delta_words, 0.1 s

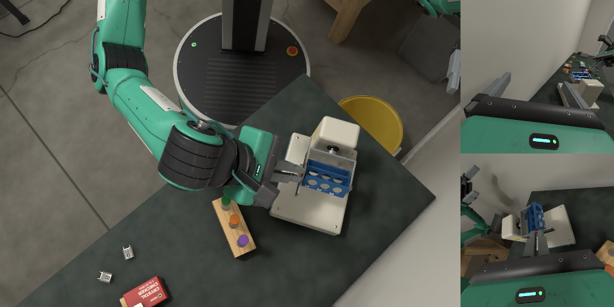R 117 570 154, 78 63 6, -27 42 -87, 5. L 441 513 275, -31 7 -95, -94 11 32, 110. Camera 728, 2 95 31, 100 -2 0

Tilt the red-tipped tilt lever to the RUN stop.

R left 2 down 1 near 5 tipaway 8 cw 1 tipright 3 close 4 L right 0 tipaway 0
